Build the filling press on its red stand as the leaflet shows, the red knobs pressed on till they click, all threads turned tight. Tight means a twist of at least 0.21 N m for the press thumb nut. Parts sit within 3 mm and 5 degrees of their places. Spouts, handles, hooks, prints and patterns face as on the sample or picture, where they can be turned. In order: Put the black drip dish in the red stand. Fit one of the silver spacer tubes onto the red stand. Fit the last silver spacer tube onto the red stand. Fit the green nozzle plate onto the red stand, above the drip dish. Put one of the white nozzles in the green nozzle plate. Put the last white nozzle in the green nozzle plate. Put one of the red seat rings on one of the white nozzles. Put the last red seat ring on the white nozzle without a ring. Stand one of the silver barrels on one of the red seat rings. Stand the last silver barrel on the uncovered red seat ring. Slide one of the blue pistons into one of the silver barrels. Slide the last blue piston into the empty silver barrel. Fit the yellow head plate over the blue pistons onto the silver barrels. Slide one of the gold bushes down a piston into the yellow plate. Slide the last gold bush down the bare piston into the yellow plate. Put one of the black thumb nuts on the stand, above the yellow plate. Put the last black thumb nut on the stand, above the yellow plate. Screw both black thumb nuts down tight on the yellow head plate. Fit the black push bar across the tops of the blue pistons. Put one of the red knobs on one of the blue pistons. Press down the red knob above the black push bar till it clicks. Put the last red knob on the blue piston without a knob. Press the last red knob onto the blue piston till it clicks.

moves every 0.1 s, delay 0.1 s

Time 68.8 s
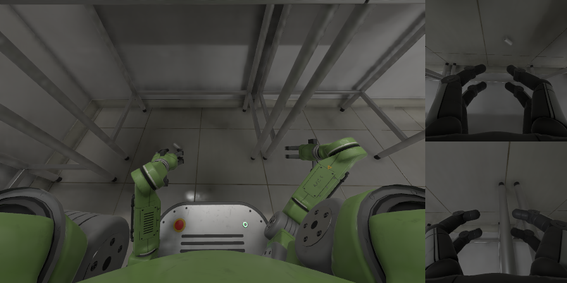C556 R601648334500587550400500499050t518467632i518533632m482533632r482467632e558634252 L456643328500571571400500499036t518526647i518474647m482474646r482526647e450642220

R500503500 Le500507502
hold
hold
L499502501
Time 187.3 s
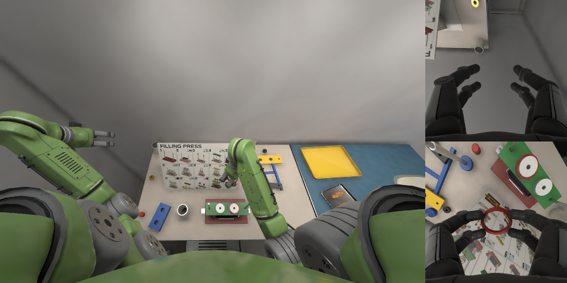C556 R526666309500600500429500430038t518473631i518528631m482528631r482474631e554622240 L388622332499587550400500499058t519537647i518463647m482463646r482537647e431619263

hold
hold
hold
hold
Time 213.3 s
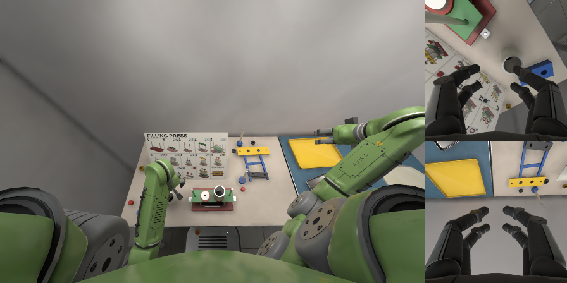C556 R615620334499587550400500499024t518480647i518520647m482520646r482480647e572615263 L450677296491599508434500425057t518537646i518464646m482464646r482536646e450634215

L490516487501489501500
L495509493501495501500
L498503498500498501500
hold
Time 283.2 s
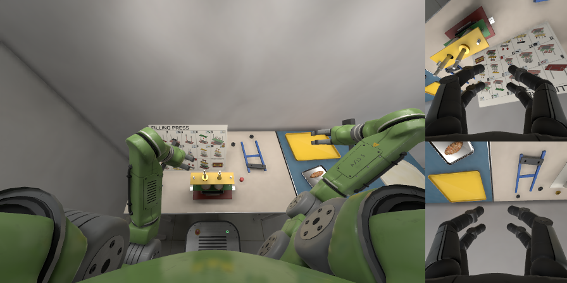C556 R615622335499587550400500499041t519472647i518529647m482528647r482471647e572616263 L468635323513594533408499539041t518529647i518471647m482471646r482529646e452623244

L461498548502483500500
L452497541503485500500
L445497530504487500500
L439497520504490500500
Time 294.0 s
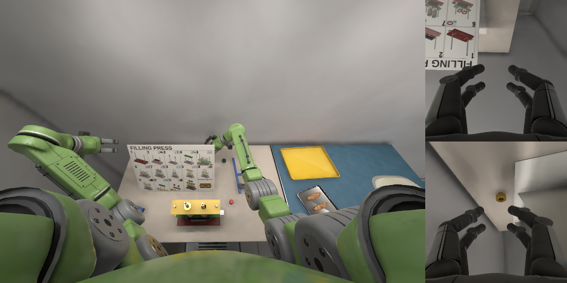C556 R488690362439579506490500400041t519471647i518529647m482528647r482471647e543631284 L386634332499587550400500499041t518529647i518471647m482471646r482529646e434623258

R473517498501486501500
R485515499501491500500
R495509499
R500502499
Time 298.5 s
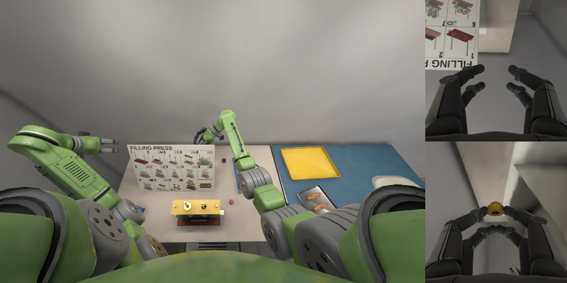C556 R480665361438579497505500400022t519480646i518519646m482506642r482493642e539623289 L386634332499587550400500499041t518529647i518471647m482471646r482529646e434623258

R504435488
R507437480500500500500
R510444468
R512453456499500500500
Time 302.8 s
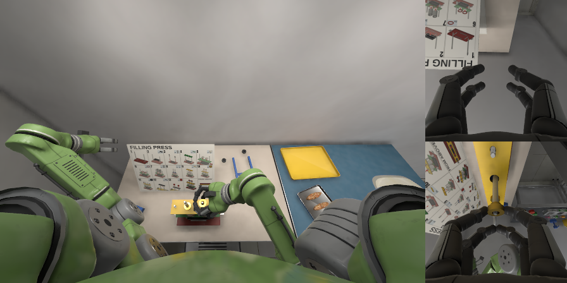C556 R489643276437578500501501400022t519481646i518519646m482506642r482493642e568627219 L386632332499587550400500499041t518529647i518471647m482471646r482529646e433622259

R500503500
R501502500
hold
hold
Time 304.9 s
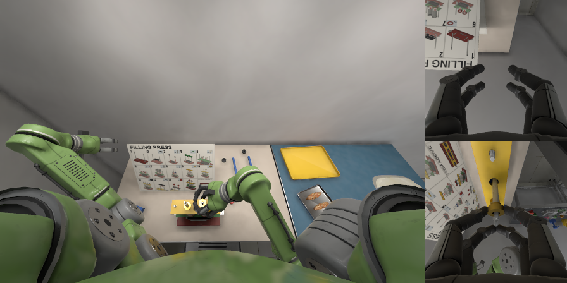C556 R489646277439579497501497400022t519481646i518520646m482506642r482493642e567628220 L386633332499587550400500499041t518529647i518471647m482471646r482529646e434623259

R501528500500500501500
R502527501
R502522501501500501500
R501516499
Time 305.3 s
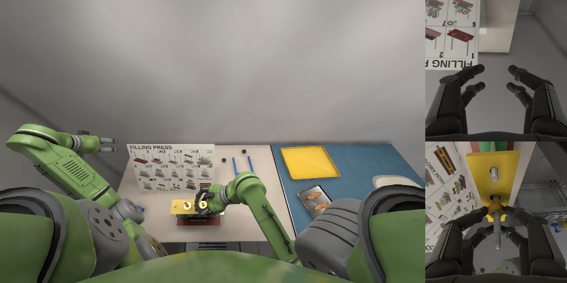C556 R489657277438578497501497400022t519481646i518520646m482506642r482493642e568630217 L386633332499587550400500499041t518529647i518471647m482471646r482529646e434623259

R501509499
hold
Re498507503
hold
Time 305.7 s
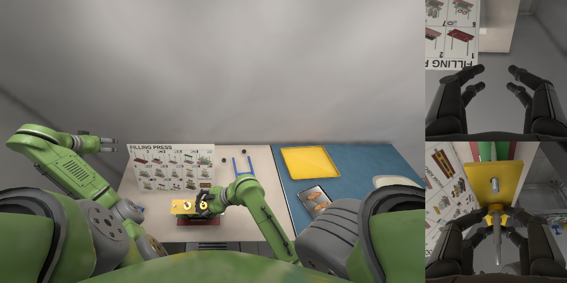C556 R489659277438578497501498400022t519481646i518520646m482506642r482493642e569631217 L386633332499587550400500499041t518529647i518471647m482471646r482529646e434623259

hold
Rt500508497i500487496m500498499
Rt500503499i500496499m500499500r500501500
Rt500499500i500501500m500501500r500499500
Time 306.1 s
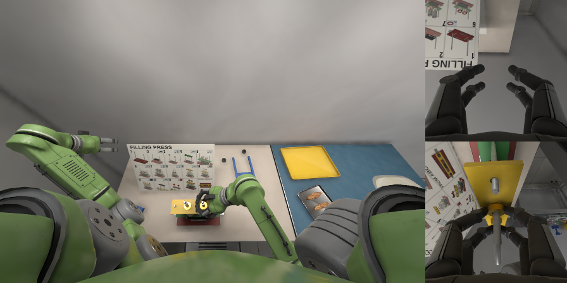C556 R489659277438578497501497400023t518481646i518520647m482506642r482493642e569631217 L386633332499587550400500499041t518529647i518471647m482471646r482529646e434623259

Rt500499500i500501500
Rt500498500i500501500m500502500r500498500
Rt500497500i500501500m500503500r500497500
Rt500493500i500505499m500509501r500491501
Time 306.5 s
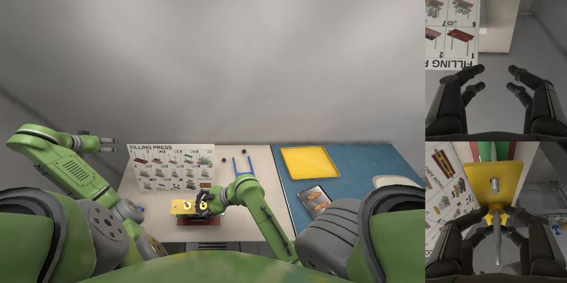C556 R489659277438578497501497400027t518479646i518523647m482508642r482491642e569631217 L386633332499587550400500499041t518529647i518471647m482471646r482529646e434623259

Rt500491500i500506499m500514503r500486503
Rt500491501i500504500m500514504r500486504
Rt500493500m500511503r500490503
Rt500500501m500507502r500494502
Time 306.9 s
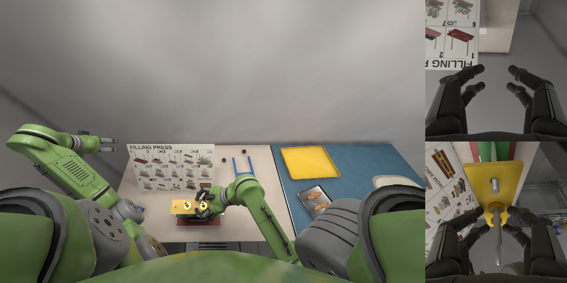C556 R489660277438578497501497400042t518469647i518528646m482523646r482477646e569631217 L386633332499587550400500499041t518529647i518471647m482471646r482529646e434622259

Rt500503500
Rt500504500
Rr500499500
Rr500499500
R502498500
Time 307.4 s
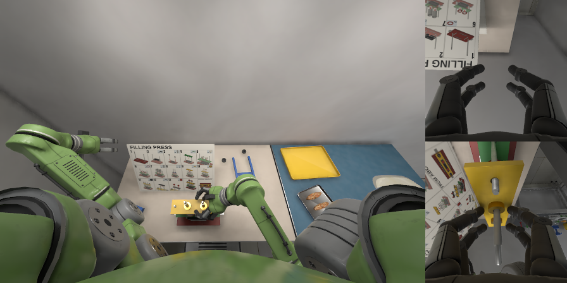C556 R489660277438578497501497400039t518472647i518528647m482526647r482474646e569631217 L386633332499587550400500499041t518529647i518471647m482471646r482529646e434623259

R508489500e496499497
R517479498500501499500t500499500i500501500m500502500r500498500e493499494
R527470495500503498500e490496488
R536465494500506496500e487489483
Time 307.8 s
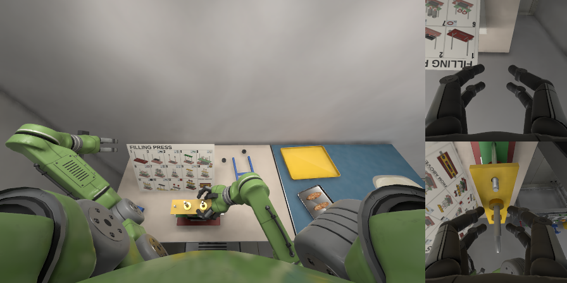C556 R494653277439579498500497400039t518472647i518528647m482527647r482473646e566630213 L386632332499587550400500499041t518529647i518471647m482471646r482529646e433622259

R544471499499512491500e483485484
R548483509498517487500e480486491
R543501527497518486500
R534515543497518487500
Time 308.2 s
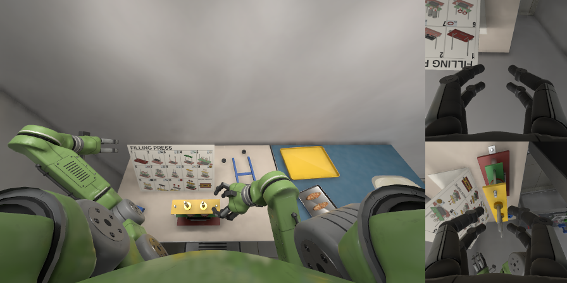C556 R513645280450587508480497402040t518472647i518528647m482528647r482472647e557627210 L386634332499587550400500499041t518529647i518471647m482471646r482529646e434623260

R526521552497517490500
R522523555497516492500
R521523556498516493500
R520523555498515494500
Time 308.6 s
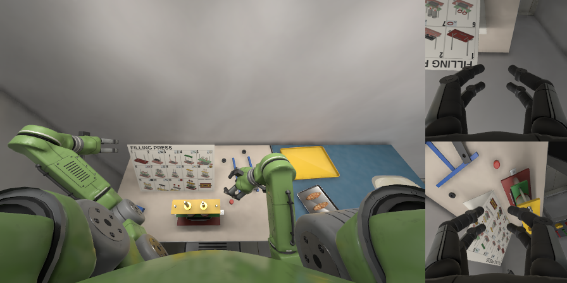C556 R524654301465593513457496410040t518472647i518528647m482528647r482472647e553631227 L386634332499587550400500499041t518529647i518471647m482471646r482529646e434623259

R519523555498515495500
R518523555499515495500
R518522555499515495500
R518523555499515496500
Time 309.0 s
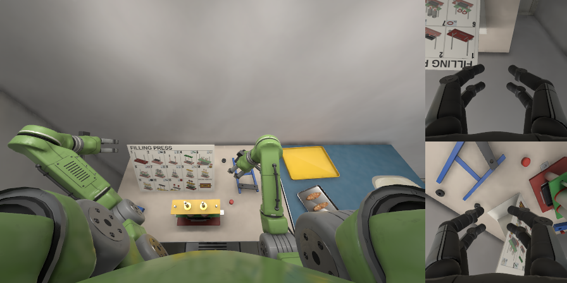C556 R532664325475596516439497421040t518472647i518528647m482528647r482472647e551635248 L386634332499587550400500499041t518529647i518471647m482471646r482529646e434623259

R519523555499516497500
R519524555500516497500
R520525553500517497500
R522527551500518497500
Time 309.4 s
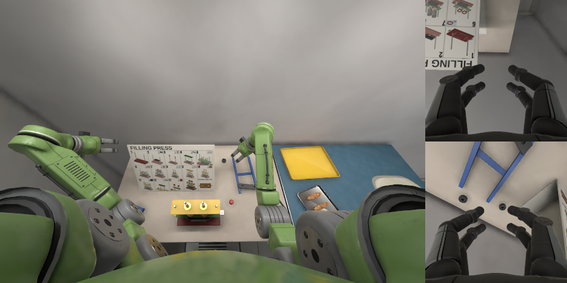C556 R540675349483597517422497437040t518472647i518528647m482528647r482472647e551636267 L386634332499587550400500499041t518529647i518471647m482471646r482529646e434623259

R523530548500519498500
R523533543500518498500
R520534532500516498500
R516534520500513498500
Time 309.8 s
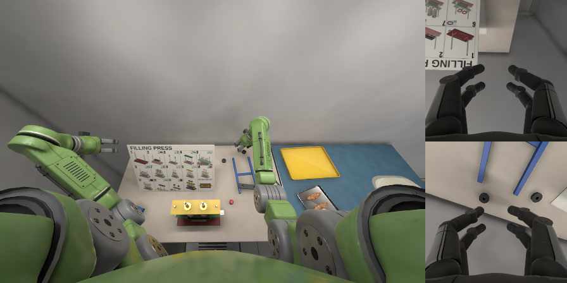C556 R550688369490598518409498460040t518472647i518528647m482528647r482472647e553633282 L386634332499587550400500499041t518529647i518471647m482471646r482529646e434623258

R510529510501509498500
R505522503
R501512500
R500504499501501500500
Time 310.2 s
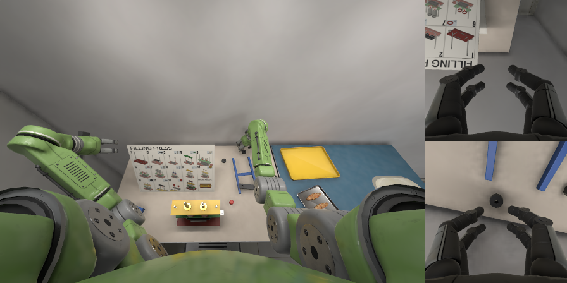C556 R553700373494598519405500469040t518472647i518528647m482528647r482472647e553633284 L386634331499587550400500499041t518529647i518471647m482471646r482529646e434623258

hold
hold
hold
hold
hold
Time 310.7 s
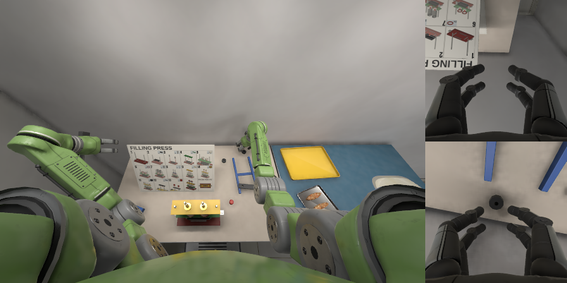C556 R553700373494598520405500470040t518472647i518528647m482528647r482472647e553634284 L386634331499587550400500499041t518529647i518471647m482471646r482529646e434623258

R500499498
hold
hold
hold
R501506499
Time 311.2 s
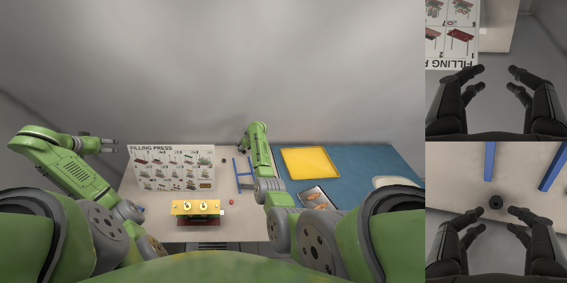C556 R553700373494598520405500470040t518472647i518528647m482528647r482472647e553634284 L386634332499587550400500499041t518529647i518471647m482471646r482529646e434623258

R501512498
R500514498e500505501
R500512498
R500507498
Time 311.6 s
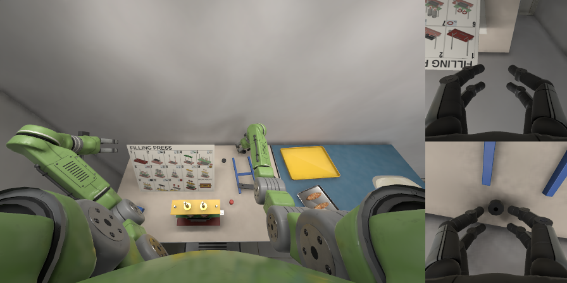C556 R553705373494598519405500470040t518472647i518528647m482528647r482472647e553634284 L386633331499587550400500499041t518529647i518471647m482471646r482529646e434623258

R500502499500499500500
hold
hold
Rt500503500i500497500m500497500r500503500
Rt500508500i500492500m500491500r500508500
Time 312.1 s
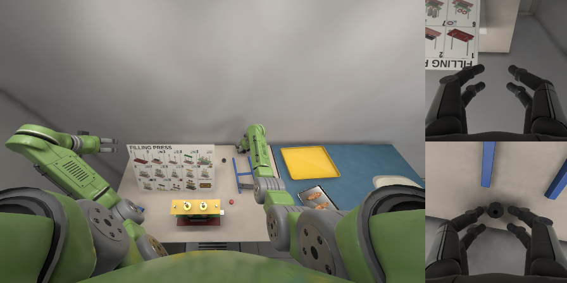C556 R553706373494598519405500469040t518472647i518528647m482528647r482472647e553634284 L386633331499587550400500499041t518529647i518471647m482471646r482529646e434623259

Rt500509500i500491500r500509500
Rt500504499i500494499m500494499r500506499
Rt500501500i500498500m500498500r500501500
Rm500496500r500504500
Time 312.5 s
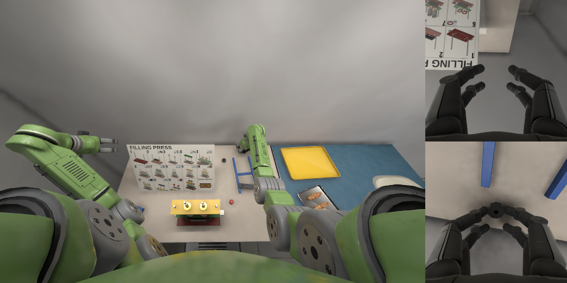C556 R553706373494598519405500469026t518479646i518521646m482520646r482480646e553634284 L386633331499587550400500499041t518529647i518471647m482471646r482529646e434623259

Rt500505499i500494499m500494499r500506499
Rt500509497i500487496m500488496r500512496
Rt500512496i500483494m500485494r500514494
Rm500489495
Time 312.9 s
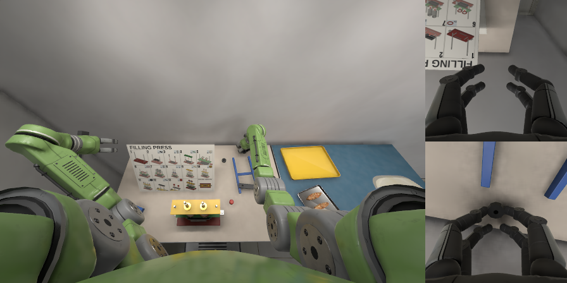C556 R553706373494598519405500469023t518480646i518519646m482509643r482490643e553634284 L386633331499587550400500499041t518529647i518471647m482471646r482529646e434623259

Rt500513496i500483494m500493497r500507498
hold
Rt500512496
R501497499i500482494
R501485499
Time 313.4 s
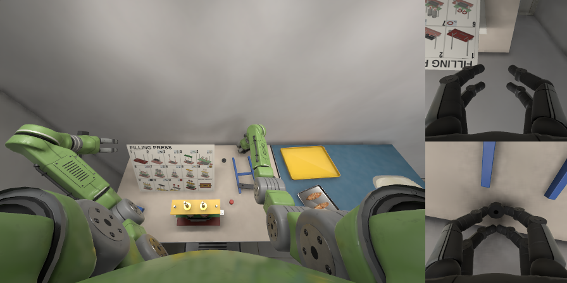C556 R553705373494598519405500469022t518481646i518520646m482506642r482493642e553634284 L386633331499587550400500499041t518529647i518471647m482471646r482529646e434623258

R500470497
R498455492500498500500
R495445485500496500500
R488443477500495500500
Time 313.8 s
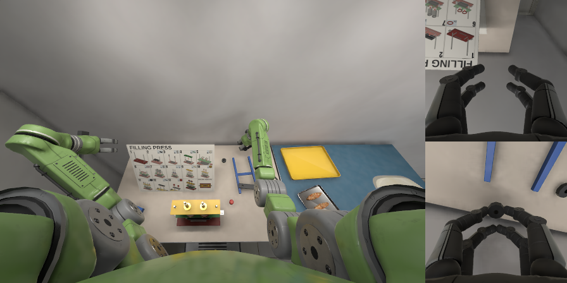C556 R552688369493598520406500467022t518481646i518519647m482506642r482493642e553633280 L386633331499587550400500499041t518529647i518471647m482471646r482529646e434623258

R480446469500494500500
R473452464499494500500
R468458461499494500500
R463464459499494500500
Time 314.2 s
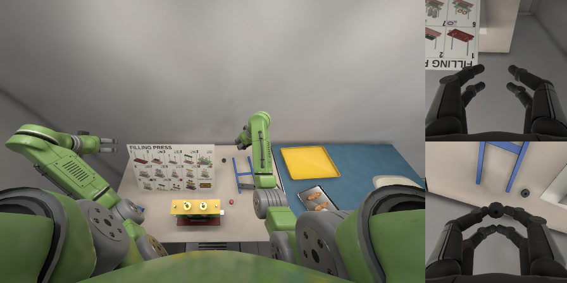C556 R541667355492598520409501459022t518481646i518519647m482506642r482493642e550632270 L386633332499587550400500499041t518529647i518471647m482471646r482529646e434623259

R459469457499495501500
R457473457498495501500
R456477457498495500500
R454480456499495500500
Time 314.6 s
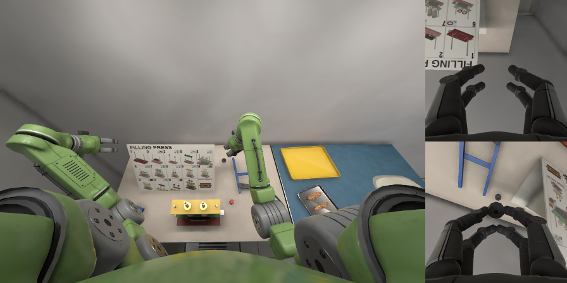C556 R523654337491598519412501453022t518481646i518519647m482506642r482493642e547628259 L386633332499587550400500499041t518529647i518471647m482471646r482529646e434623259

R453483456499495501500
R452485456499495501500
R451488456499495501500e500484485
R451491456499495501500
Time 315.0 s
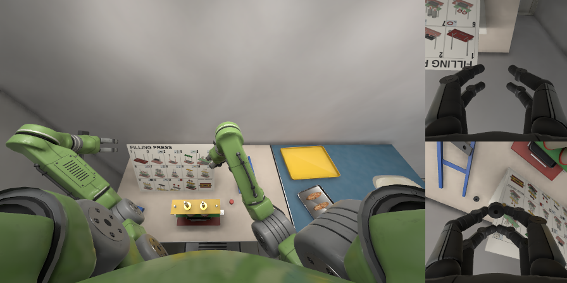C556 R502648319490598519415501447022t518481646i518519647m482506642r482493642e546623251 L386633332499587550400500499041t518529647i518471647m482471646r482529646e434623259

R450493455499495501500
R450496455499495501500
R450498455499495501500
R451502456499495501500
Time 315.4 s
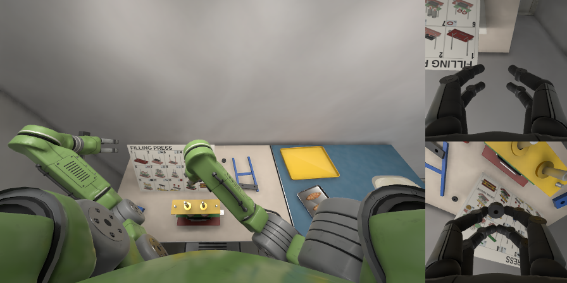C556 R480647300488598518419501441022t518481646i518519647m482506642r482493642e544620249 L386634332499587550400500499041t518529647i518471647m482471646r482529646e434623259

R452506456499495501500
R459511460499495501500
R467514466499495501500
R478516475499495501500
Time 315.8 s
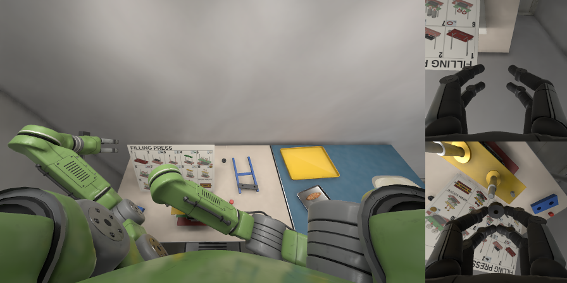C556 R462651284487598517424501436022t518481646i518519647m482506642r482493642e537620249 L386634332499587550400500499041t518529647i518471647m482471646r482529646e434623259

R488515483500496501500
R496509491
R500503496500499500500
hold
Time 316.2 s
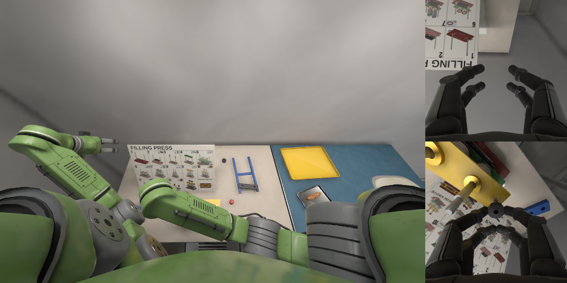C556 R459655279486598516426501433022t518481646i518519647m482506642r482493642e536622248 L386634332499587550400500499041t518529647i518471647m482471646r482529646e434623259

hold
R502501499499500501500
R503503499498500502500e503506500
R503503499
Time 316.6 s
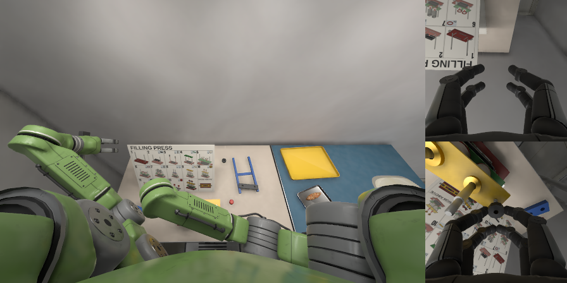C556 R459656279485598515426499433022t518481646i518519647m482506642r482493642e537622248 L386633332499587550400500499041t518529647i518471647m482471646r482529646e434623259

hold
hold
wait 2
R501500499
R502501499
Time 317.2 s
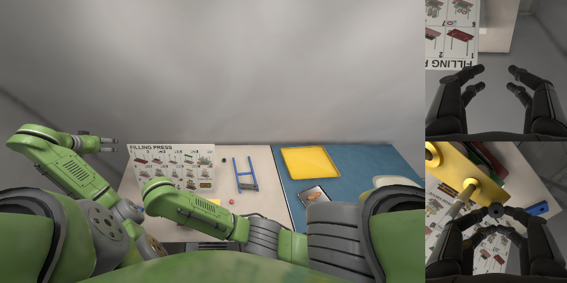C556 R459656279485598514426498433022t518481646i518519647m482506642r482493642e537622248 L386633332499587550400500499041t518529647i518471647m482471646r482529646e434623259

R502503499
R501505499
R501505499
R501505499
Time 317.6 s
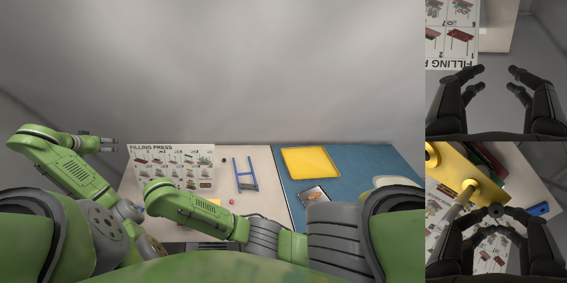C556 R459657279485598514426498433022t518481646i518519647m482506642r482493642e538623248 L386633332499587550400500499041t518529647i518471647m482471646r482529646e434623259

R501505499
R501505499
R501504499
hold
